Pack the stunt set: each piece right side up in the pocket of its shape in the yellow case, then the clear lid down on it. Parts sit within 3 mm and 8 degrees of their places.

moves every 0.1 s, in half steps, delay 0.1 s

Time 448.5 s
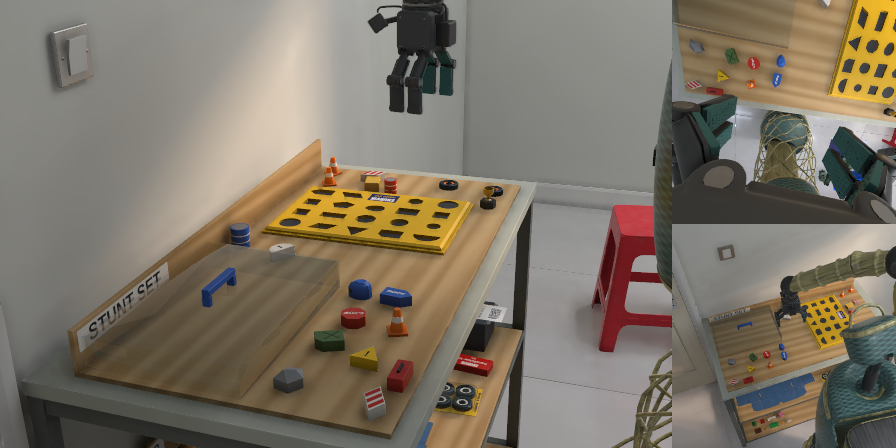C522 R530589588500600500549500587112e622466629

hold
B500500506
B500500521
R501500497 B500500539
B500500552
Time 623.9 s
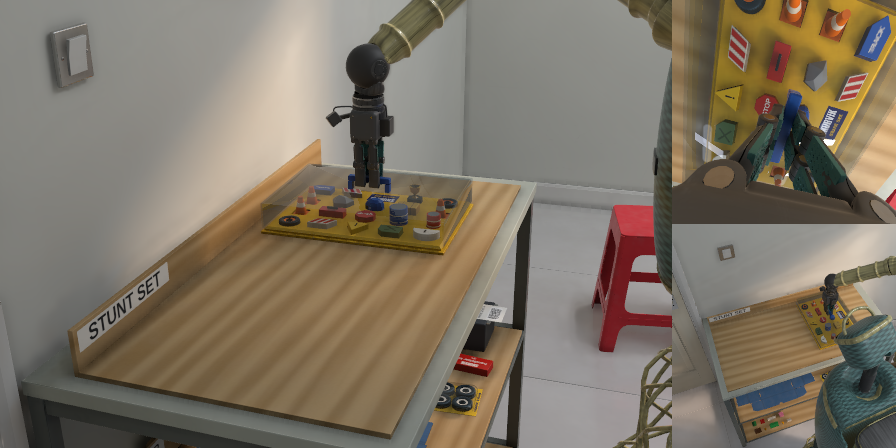C522 R511652678500600500535500594013e604530721

R502506499
R502504499
hold
hold
R499502498500500500517
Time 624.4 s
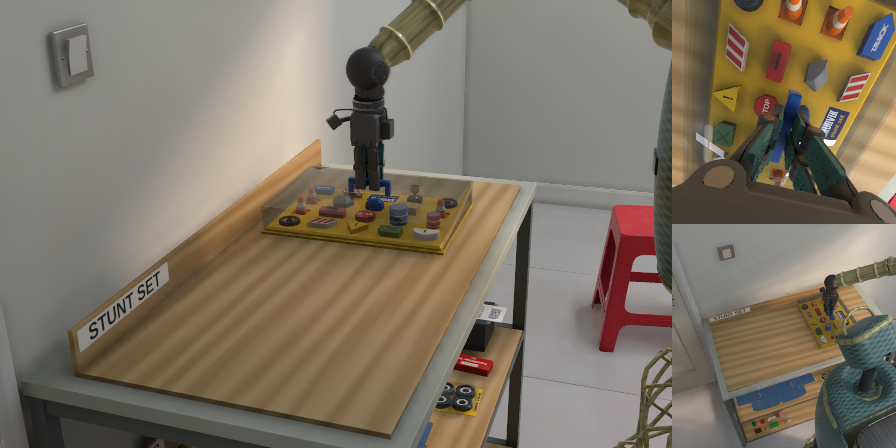C522 R512653678500600500534500594013e604531721

hold
hold
hold
R502488499500500500540
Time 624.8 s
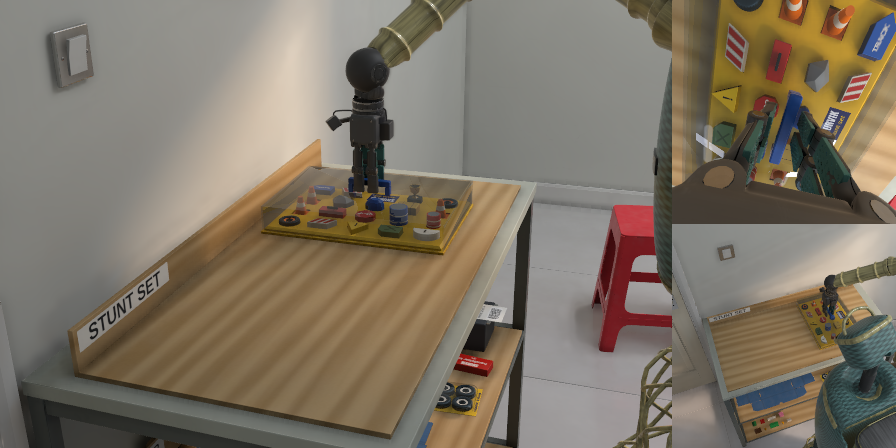C522 R511653678500600500535500594030e604531721

R502468499
R500442500e523478502
R502420499e530472503
R501410497e533466500
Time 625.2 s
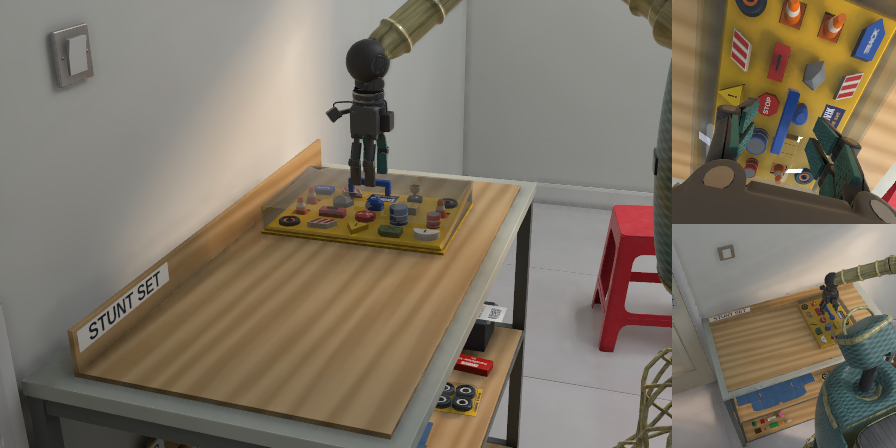C522 R511644678500600500535500594070e608527721

R499408498e531466497
R499424498e524472497
R500446500e517480497
R500468500e509490499
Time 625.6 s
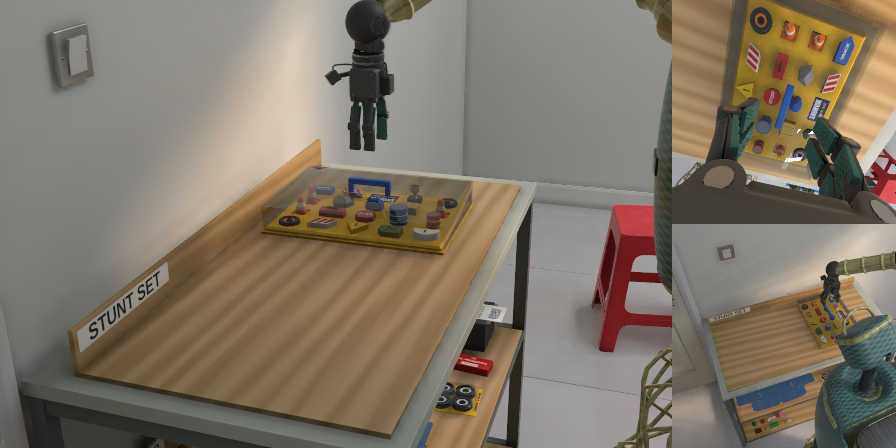C522 R512627678500600500535500594070e614520721

hold
hold
hold
hold
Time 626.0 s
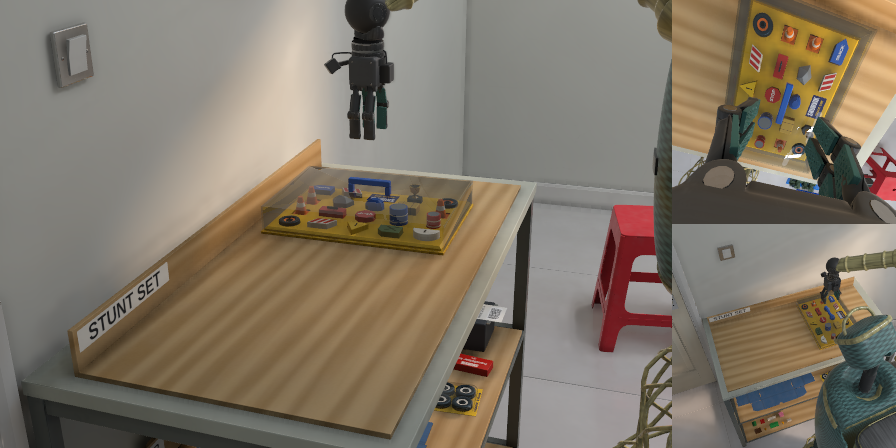C522 R511624678500600500535500594070e614520721

hold
hold
hold
hold
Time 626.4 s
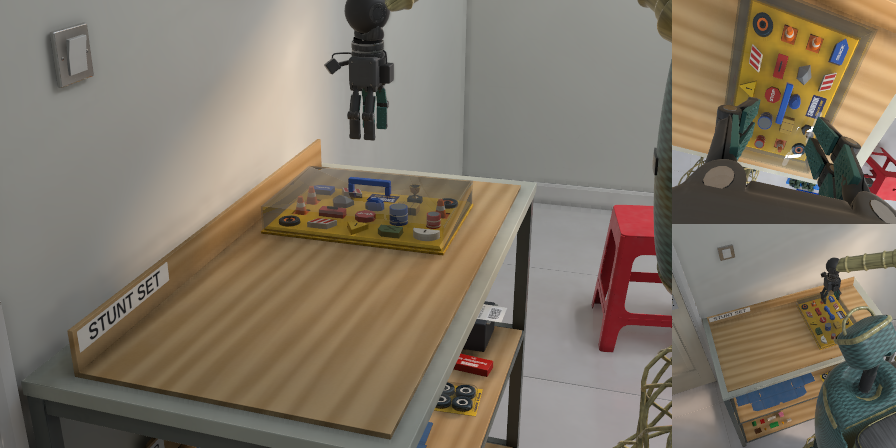C522 R512624678500600500535500594070e614520721

hold
hold
hold
hold
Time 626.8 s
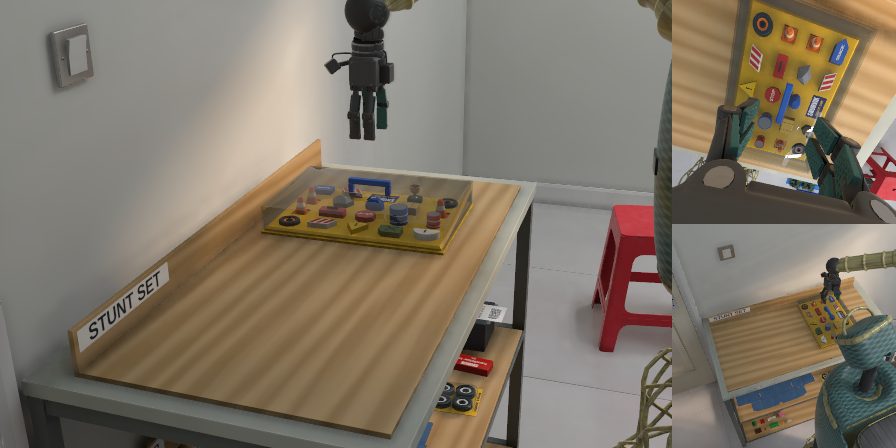C522 R512624678500600500535500594070e614520721

done
